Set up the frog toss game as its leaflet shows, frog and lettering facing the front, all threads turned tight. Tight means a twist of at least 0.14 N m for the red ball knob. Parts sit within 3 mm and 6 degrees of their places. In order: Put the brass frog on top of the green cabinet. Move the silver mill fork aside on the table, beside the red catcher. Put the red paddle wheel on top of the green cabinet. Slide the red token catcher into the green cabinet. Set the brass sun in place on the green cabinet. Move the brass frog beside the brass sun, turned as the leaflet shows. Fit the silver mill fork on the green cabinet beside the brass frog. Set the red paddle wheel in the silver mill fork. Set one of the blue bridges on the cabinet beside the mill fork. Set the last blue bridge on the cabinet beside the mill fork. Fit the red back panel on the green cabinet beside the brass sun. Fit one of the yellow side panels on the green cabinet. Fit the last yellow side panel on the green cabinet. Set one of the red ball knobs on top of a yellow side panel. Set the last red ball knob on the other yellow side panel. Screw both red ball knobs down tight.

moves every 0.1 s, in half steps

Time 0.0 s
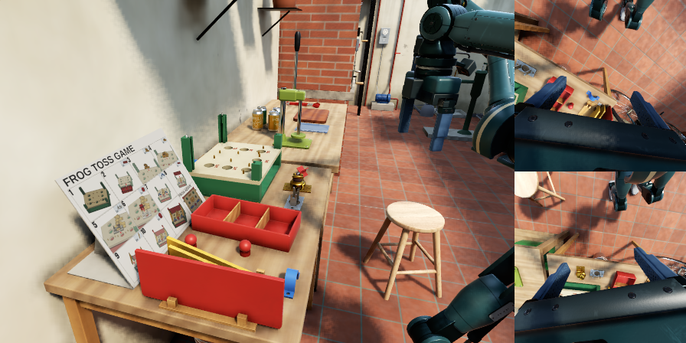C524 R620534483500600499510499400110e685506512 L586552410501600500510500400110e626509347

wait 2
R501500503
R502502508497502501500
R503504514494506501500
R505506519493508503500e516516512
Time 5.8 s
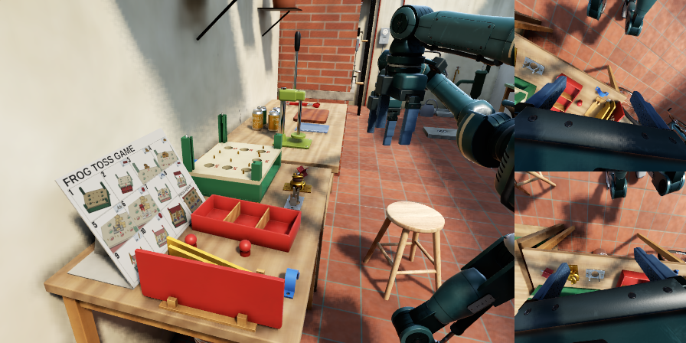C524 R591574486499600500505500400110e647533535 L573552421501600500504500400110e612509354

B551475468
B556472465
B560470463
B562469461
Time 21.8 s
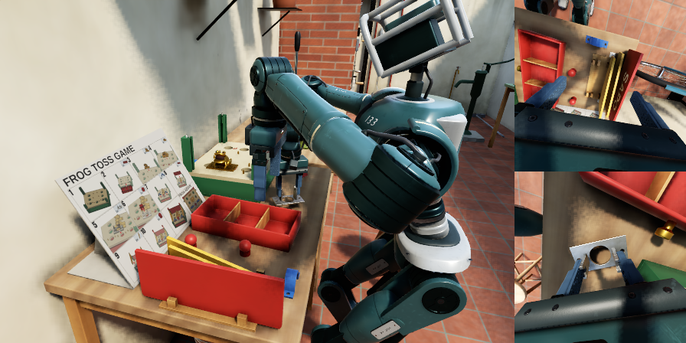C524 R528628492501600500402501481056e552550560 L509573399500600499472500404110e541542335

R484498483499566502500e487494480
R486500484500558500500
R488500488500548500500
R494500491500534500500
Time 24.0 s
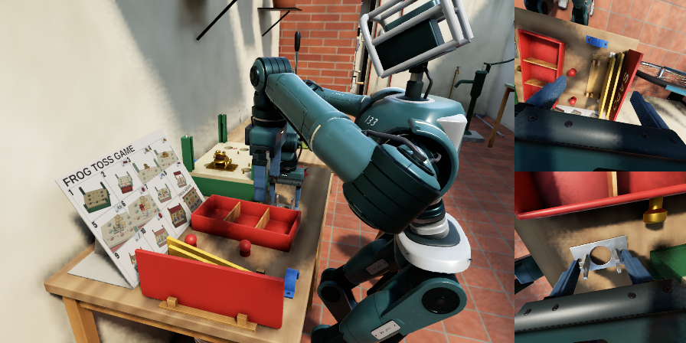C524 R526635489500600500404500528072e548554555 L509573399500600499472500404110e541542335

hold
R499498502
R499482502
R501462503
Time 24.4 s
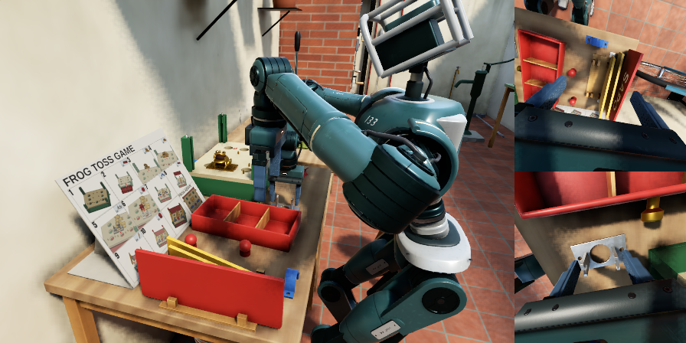C524 R525632489500600500404500528072e548553556 L509573399500600499472500404110e541542335

R506444518500504500500
R515436540500508500500
R523450573500512500500e564468563
R532474600500518500484e587482580
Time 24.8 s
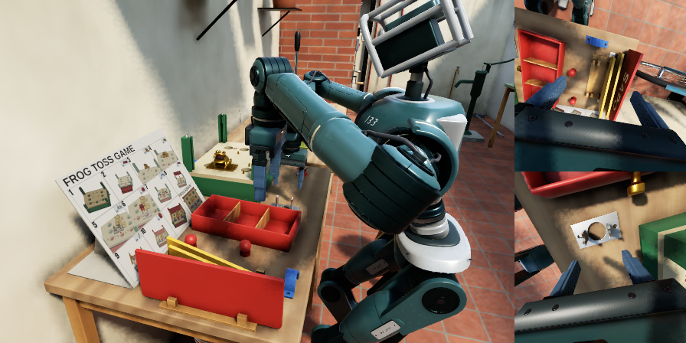C524 R529621500500600500406500534072e556546564 L509573399500600500472500404110e542542335

R537490612500520500500
R539496613501520498500
R537502615501520498500
R536506614500520500500
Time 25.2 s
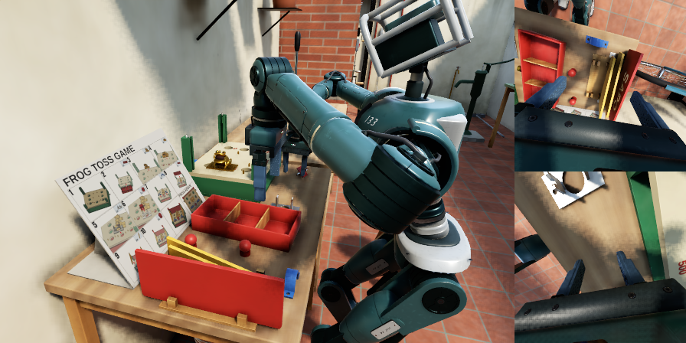C524 R537621524500600500412500548056e579548580 L509573399500600500472500404110e542542335

R537514615500522500500
R537518612503520499500e615528531
R535520606503520499500e608528519
R531518599501518498500e593530510
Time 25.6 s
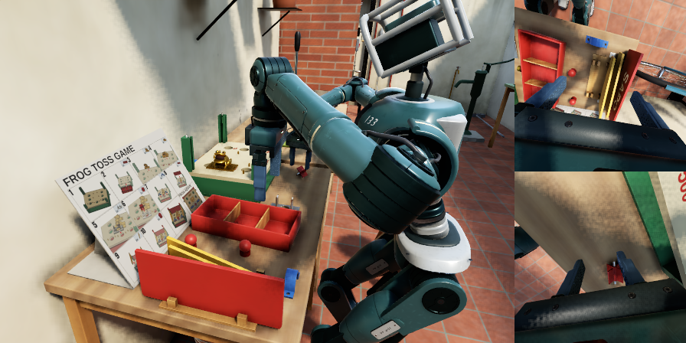C524 R546624546500600500420500560056e605555587 L509573399500600500472500404110e542542335

R525520586501516498500
R521520569500512500500
R514518546502508501500
R510516530502506501500
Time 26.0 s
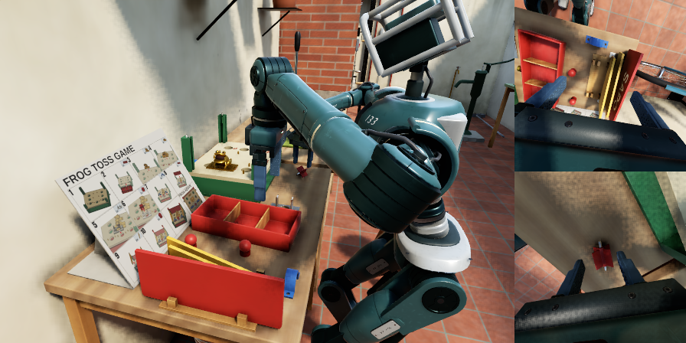C524 R550628559500600500425500566056e618560587 L509573399500600499472500404110e542541335

R503510514
R501504506
hold
hold
R502514501
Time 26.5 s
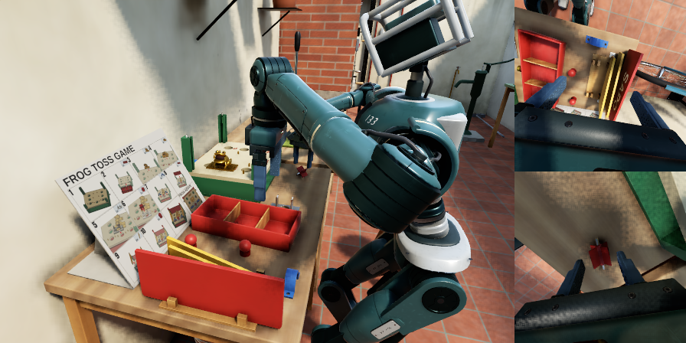C524 R550629561500600500426500567056e619560587 L509573399500600499472500404110e542541335

R503530502501500498500
R503534502
R501526503
R501514503
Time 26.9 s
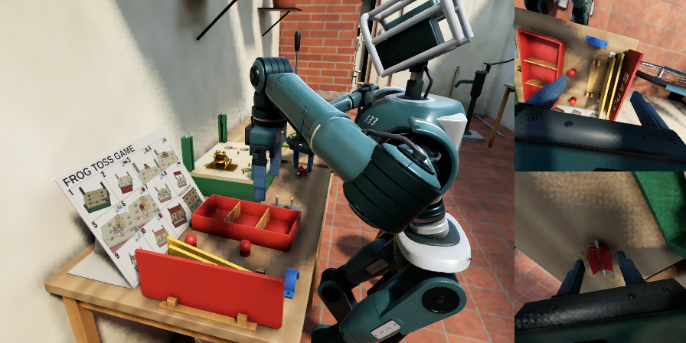C524 R551635561501600501425500567056e618561587 L509573399500600499472500404110e542541335

hold
hold
R500500500498500499496
hold
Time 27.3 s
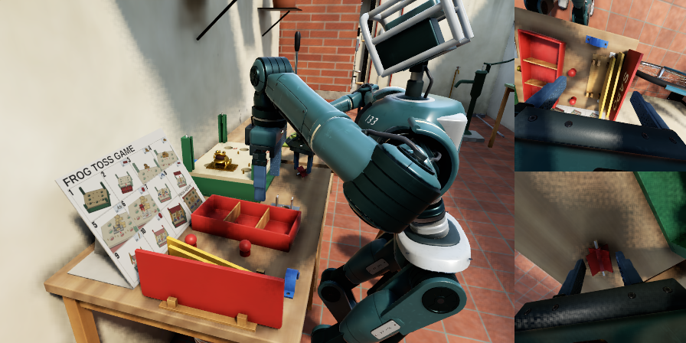C524 R551636562501600500426501567052e618561587 L509573399500600499472500404110e542541335

R500500500500500500496
hold
R501500498500500500496
hold
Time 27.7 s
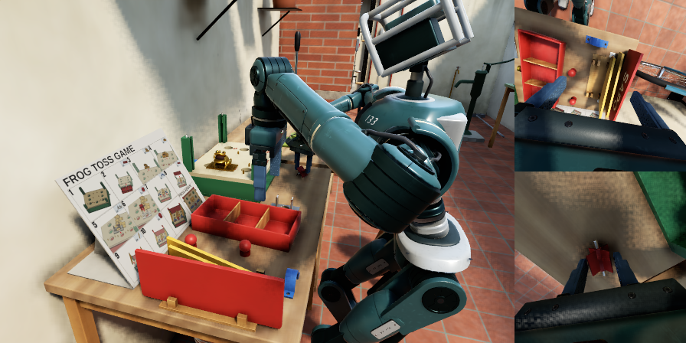C524 R551636561501600500426501567045e618561587 L509573399500600499472500404110e542541335

R500500500500500500496
hold
R500500500500500500496
hold
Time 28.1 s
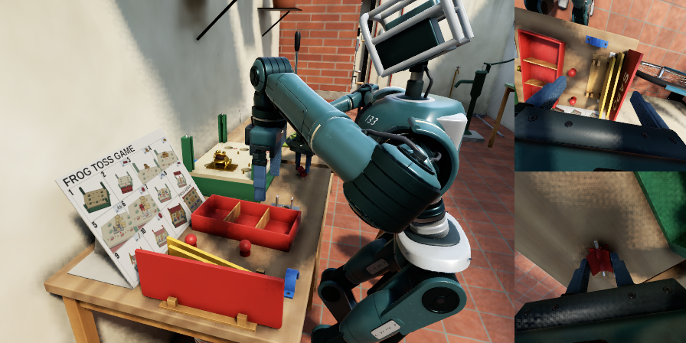C524 R551636561501600500426501567037e618561587 L509573399500600499472500404110e542541335

R500500500500500500496
hold
R500500500500500500496
hold
R500500500500500500496
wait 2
R497480501
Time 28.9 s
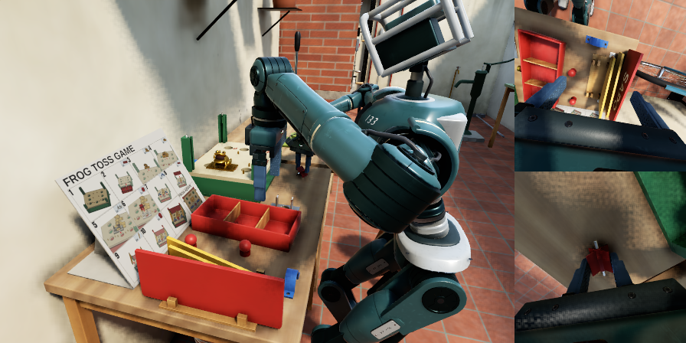C524 R551636561501600500426501567035e618561587 L509573399500600499472500404110e542541335

R492460505
R478436510
R463422517501500498500
R449406522
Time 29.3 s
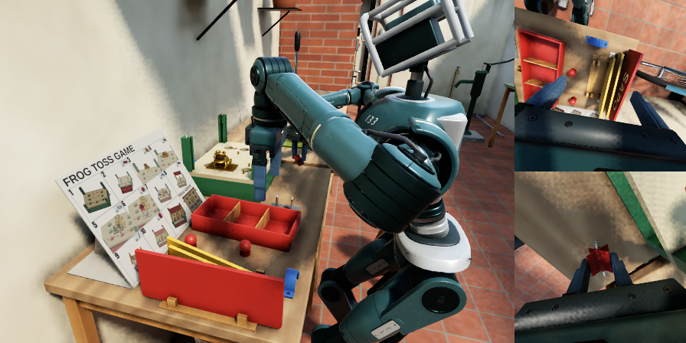C524 R546621564502600500426501567035e617559588 L509573399500600499472500404110e542541335

R445400525e454462498
R442396525e451456496
R438398528e450454493
R427416530
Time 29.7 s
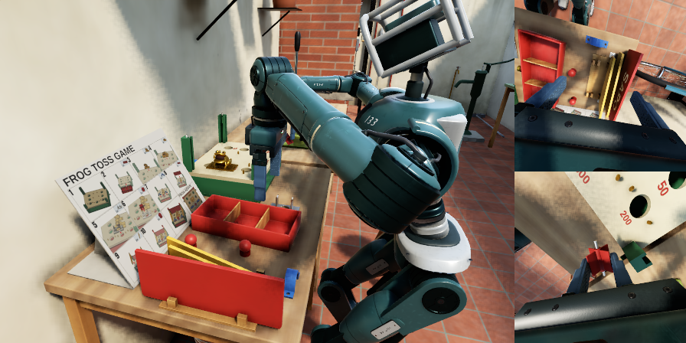C524 R533600570501600500426501567035e607551587 L509573399500600499472500404110e541542335

R415440535
R402470541
R395498545
R396528544
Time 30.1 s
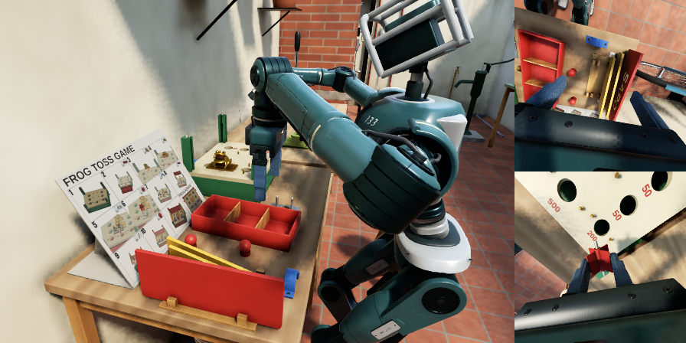C524 R512595578502600499426502567035e589545583 L509573399500600499472499404110e541542335

R405546540
R422548534
R438540528
R455530519
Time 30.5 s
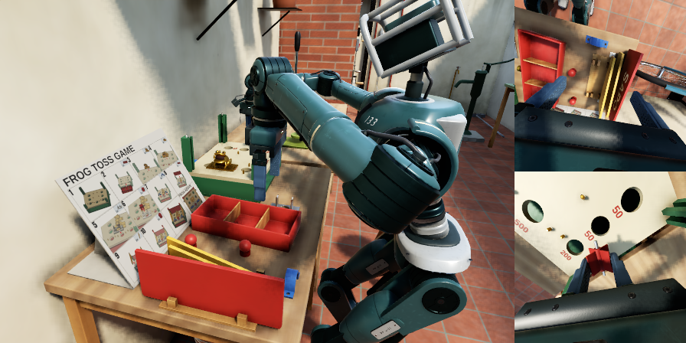C524 R497604585502600500426501567035e572547576 L509573399500600499472499404110e541542335

R470522514
R486512508
hold
hold
hold
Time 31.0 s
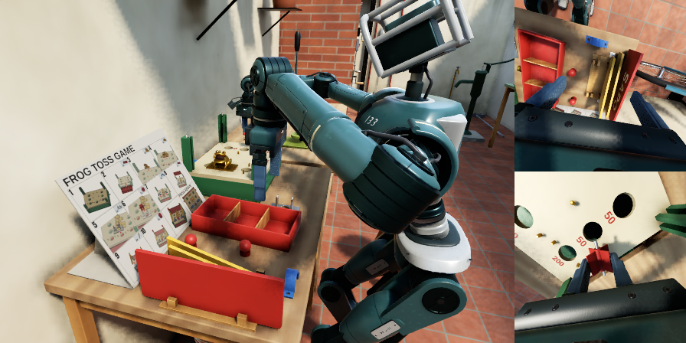C524 R495606586501600501426501567035e568549574 L509573399500600499472500404110e541542335

R500514500
R500526500e500502500
R502530501
R500524500501500503500
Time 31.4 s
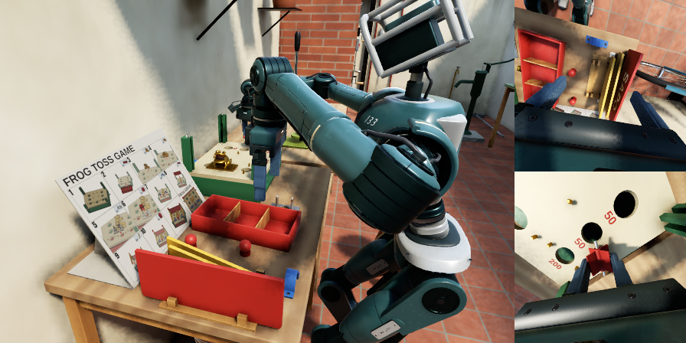C524 R495610586501600501426501567035e568550574 L509573399500600499472500404110e541542335

R500522500
R500518500
hold
hold
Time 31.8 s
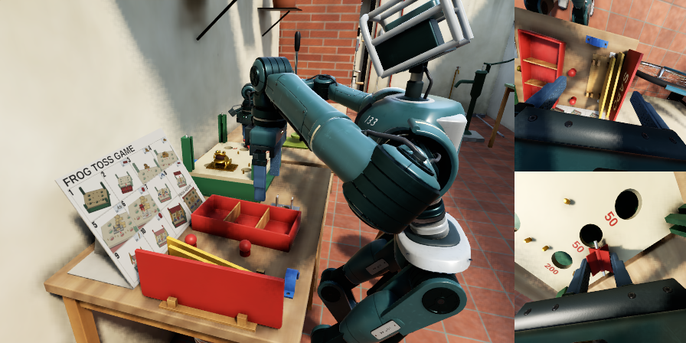C524 R495613586500600501426500567035e569551575 L509573399500600499472500404110e541542335

hold
R500504500
R499508502
hold
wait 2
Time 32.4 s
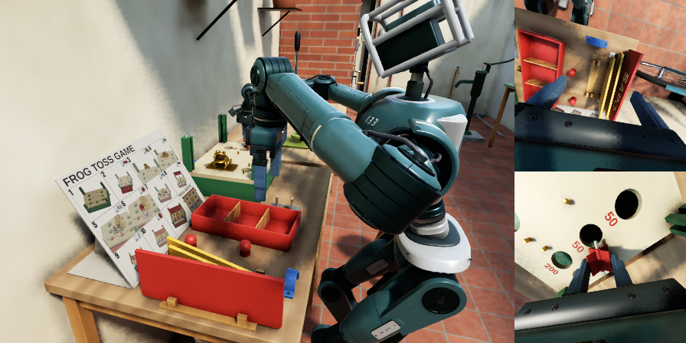C524 R495613586500600501426500567035e569551575 L509573399500600499472500404110e541542335

R500504500500500500510
R499502502500500500517
R499500502
R500496500
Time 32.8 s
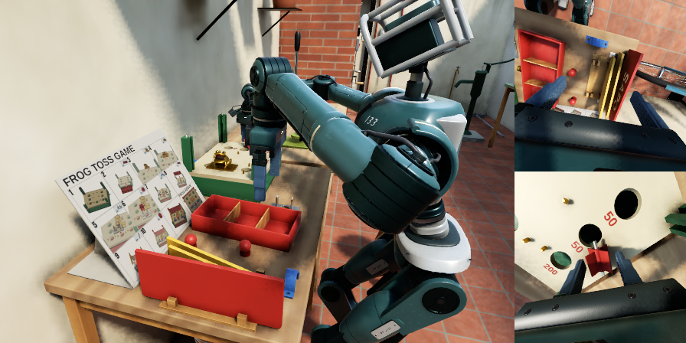C524 R495614586500600501426500567052e569551575 L509573399500600499472500404110e541542335

hold
R500496500
R500482500
R501464494500502500500
